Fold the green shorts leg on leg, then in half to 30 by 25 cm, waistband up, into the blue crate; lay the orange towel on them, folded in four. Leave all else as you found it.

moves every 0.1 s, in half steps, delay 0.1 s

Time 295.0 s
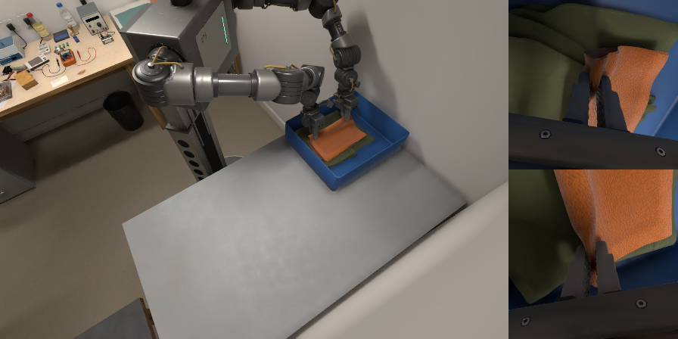C557 R548736436515595474549470418008e513636410 L587736459515596475549471418010e556630521

R497508504 L497508504504500501500
hold
hold
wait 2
R498500502 L498498502
R497498504502500502512 L497498504500500500510
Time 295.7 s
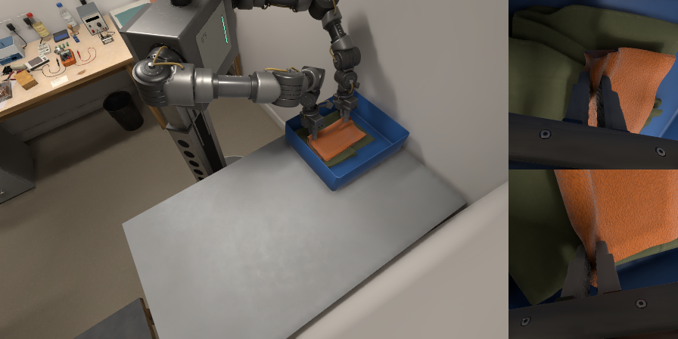C557 R548737437515596476549472418008e513638409 L587737460514596476549472417010e556631520

R495498507 L497498508502500502500
R495496507502500502527 L495498509502500502526
R495498507502500502500 L497498506502500502500
R497498504 L497498504
hold
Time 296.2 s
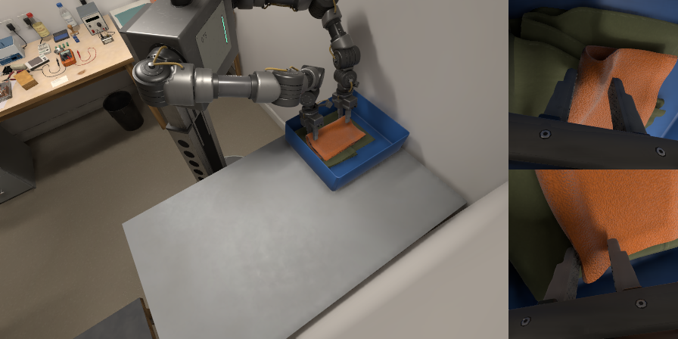C557 R547737438514596477549473417036e513638409 L586737462513596477549474417036e556631521

hold
hold
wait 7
R496494503502500500515 L496494503502500500514
R495488505502500502500 L497488506
R493482507502500502500 L495480511502500502500
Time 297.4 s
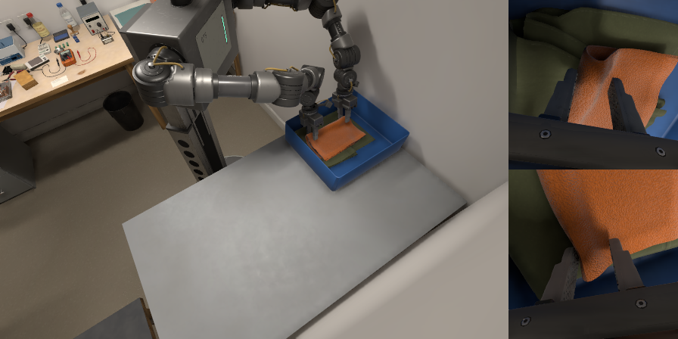C557 R546736439513597478549474417039e513638409 L586737462513597478549474417039e556630521

R491476509502500502500 L496476513502500502500
R487468512504500501500 L494470515504500503500
R487462512504500503500 L494464517504500503500
R487454510504500503500 L496452515504500503500
R489448508504500503500 L498446512506500503500
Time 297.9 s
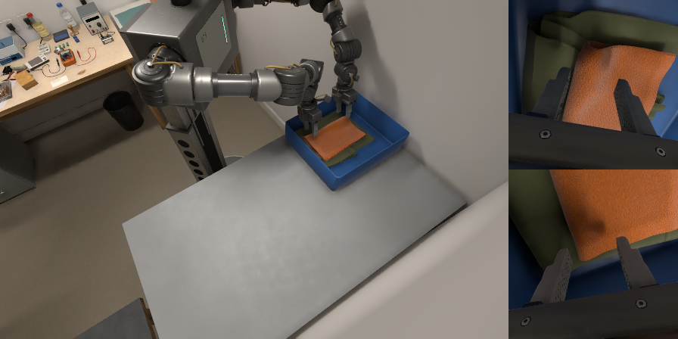C557 R544730441512597481550477416050e514633407 L585730465512597480550477416050e557625524

R491444505506500503500e510454481 L499442510506500503500e506452501
R492444501506500503500e510442483 L501444508506500503500e502450500
R496442497507500505500e510436485 L503442504506500503500
R495442495505500505500e506438483 L504442499507500505500
R499442490505502505500e505442475 L507442495507500505500e503474490
